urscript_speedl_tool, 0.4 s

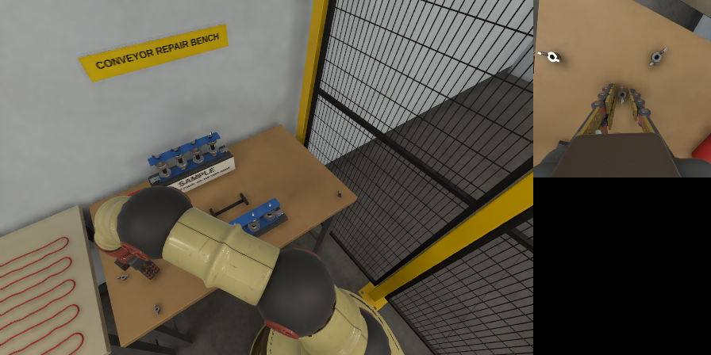R -426 913 289, 0 100 -1, -85 1 53, 27. Base. Camera 937, 0 78 62, 100 -1 0

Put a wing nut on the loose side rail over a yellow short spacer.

speedl(in_tool([0.000, 0.000, 0.000, 0.00, 0.00, 0.00]), a=5)
rq_move(242)
set_base([0.000, 0.000, 0.000])
